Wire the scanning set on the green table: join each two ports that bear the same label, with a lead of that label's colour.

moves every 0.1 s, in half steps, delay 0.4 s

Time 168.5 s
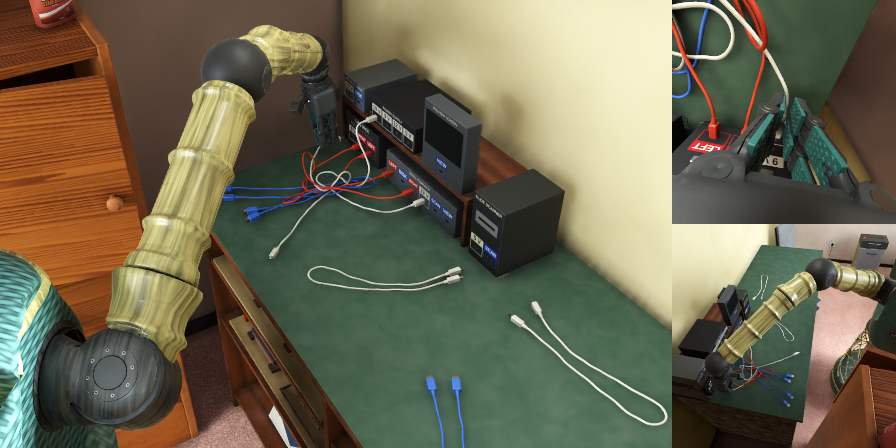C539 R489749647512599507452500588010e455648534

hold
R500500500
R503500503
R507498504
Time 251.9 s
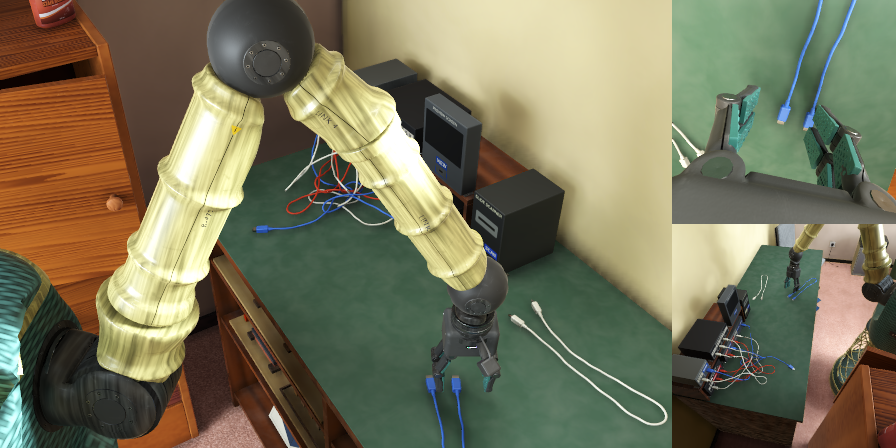C539 R544744454501599512400501504066e475589440

R493526499500502500460e516512518
R491540498502504501461e524518533
R494544501e528522531
R496536499500502500500e526518525
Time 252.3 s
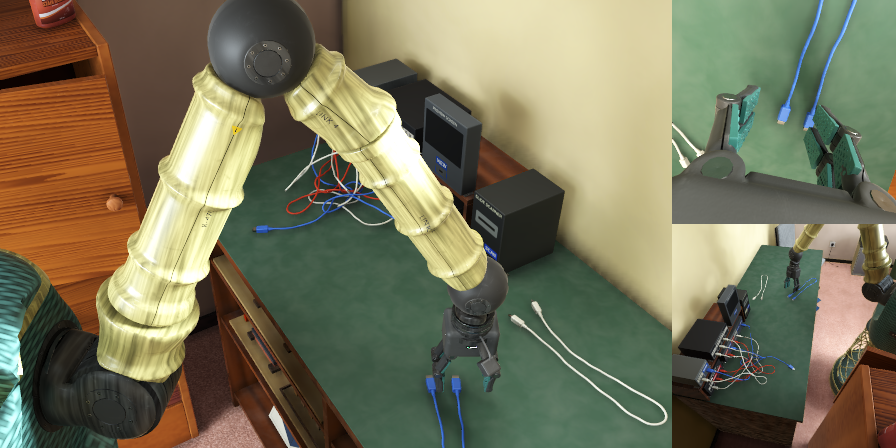C539 R544745455501599512400501504066e475589440

R496524499e519514518
R497512500
R497506500500500500476
hold
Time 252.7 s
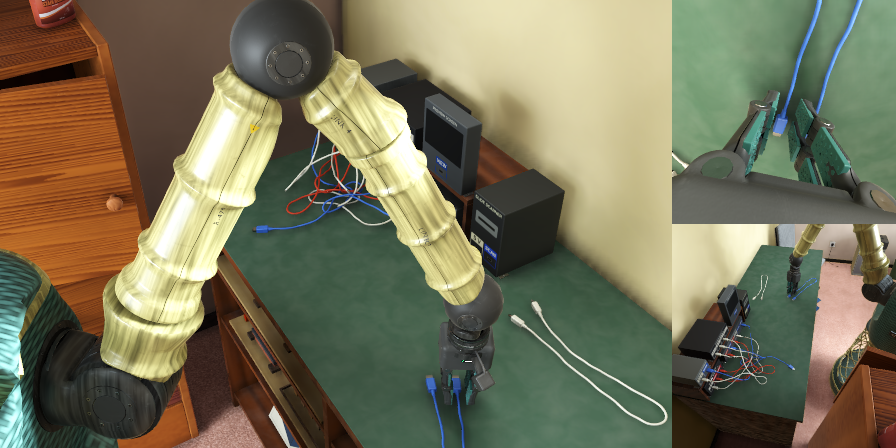C539 R543754455501599513400500506024e481594447

hold
hold
hold
hold
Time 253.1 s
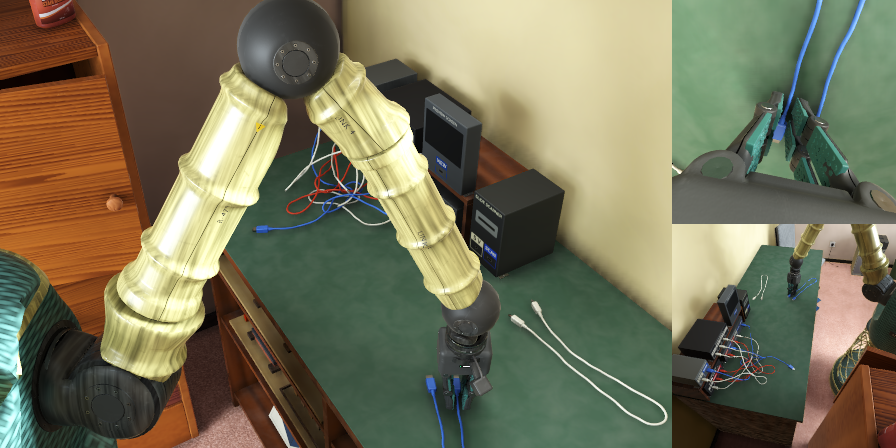C539 R543755454501599512400500506014e482594448

R499482507499502502500e478496536
R500456516499506502500e446492577
R499424533500516500500e415488599
R499408548501526498500e401488594
R500418572500532500500e408498592
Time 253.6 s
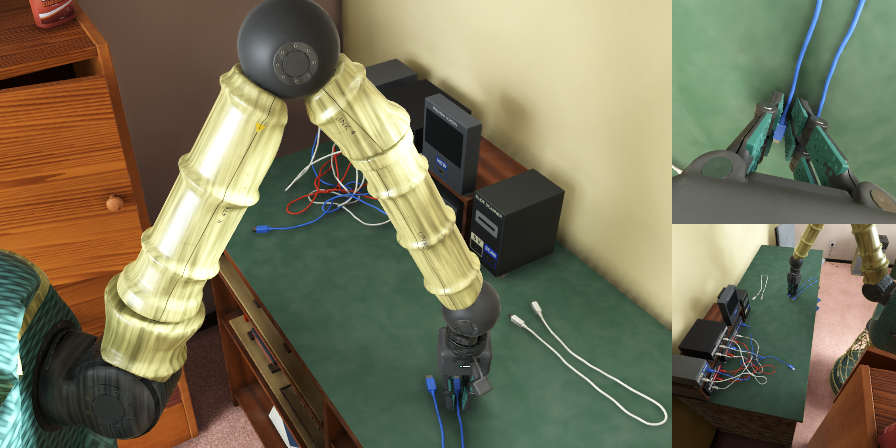C539 R543755454501599512400500506014e482594448

R503442593502538501500e421514595
R506472606502540501500e434528601
R503488609500542500500e445540600
R500502612500544500500e453546594
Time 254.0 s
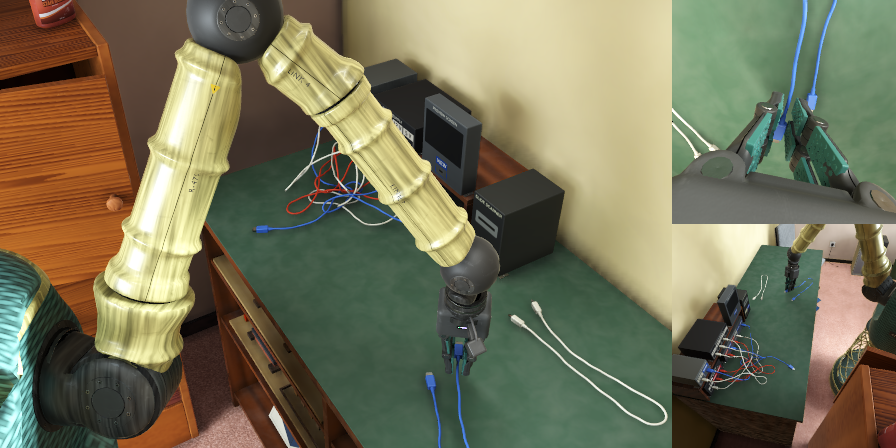C539 R543738463503599512402501521014e465592467

R500514612503546500500e465544577
R505522610503544500500e467550577
R506526609501542498500e468560583
R513532607501540498500e478568580
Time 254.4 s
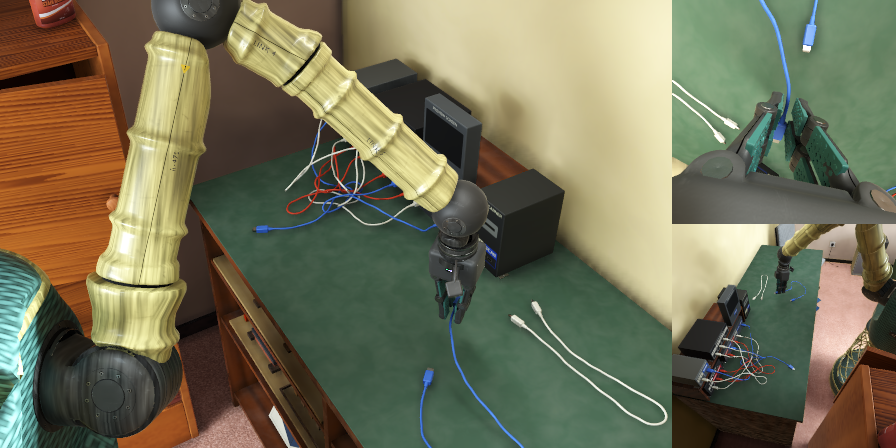C539 R544732487506599510413500550014e449598490

R525538599501536498500e494572573
R543546577503530500500e521568559
R556546552501522498500
R550534531501512498500
